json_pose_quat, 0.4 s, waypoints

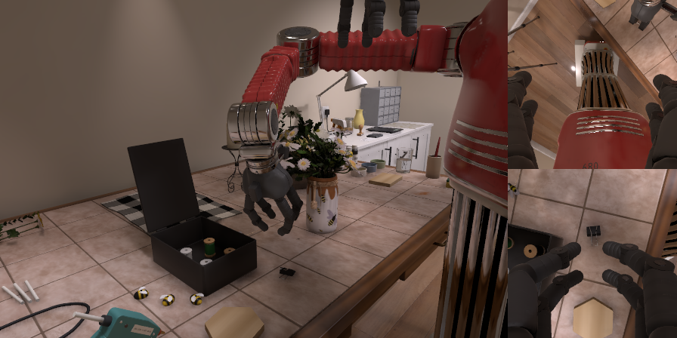R 441 -120 157, -18 -36 -92, -86 50 -3, 22, tips 18 -19 146, 18 19 147, -18 19 147, -18 -19 147. L 325 59 500, 0 0 -100, 0 -100 0, 126, tips 18 74 147, 18 -74 147, -18 -74 147, -18 74 147. Camera 479 543 448, 1 -97 -26, -100 0 -2
{"right": {"position": [0.441, -0.120, 0.157], "rotation": [0.168, 0.486, -0.850, 0.114], "gripper": 0.022, "thumb": [0.018, -0.019, 0.146], "index": [0.018, 0.019, 0.147], "middle": [-0.018, 0.019, 0.147], "ring": [-0.018, -0.019, 0.147]}, "left": {"position": [0.325, 0.059, 0.500], "rotation": [0.000, 1.000, 0.000, -0.001], "gripper": 0.126, "thumb": [0.018, 0.074, 0.147], "index": [0.018, -0.074, 0.147], "middle": [-0.018, -0.074, 0.147], "ring": [-0.018, 0.074, 0.147]}}

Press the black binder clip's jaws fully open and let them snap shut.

{"right": {"position": [0.432, -0.137, 0.092], "rotation": [0.183, 0.517, -0.828, 0.115], "thumb": [0.018, -0.020, 0.146], "index": [0.018, 0.018, 0.146], "middle": [-0.018, 0.018, 0.146], "ring": [-0.018, -0.018, 0.146]}, "left": {"position": [0.325, 0.059, 0.501]}}
